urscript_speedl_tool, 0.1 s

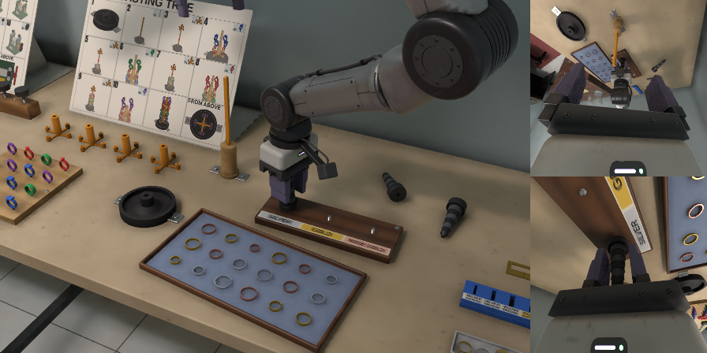R 44 609 834, 1 100 0, -70 1 -71, 31. L -97 350 1042, 10 96 -25, 92 0 38, 94. Base. Camera 670, 0 57 82, 100 0 0

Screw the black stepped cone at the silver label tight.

speedl(in_tool([-0.001, -0.003, 0.001, 0.02, 0.01, -1.95]), a=5) # right
rq_move(170) # right
speedl(in_tool([0.000, 0.000, 0.000, 0.00, 0.00, 0.00]), a=5) # left
rq_move(0) # left
set_base([0.000, 0.000, 0.00])
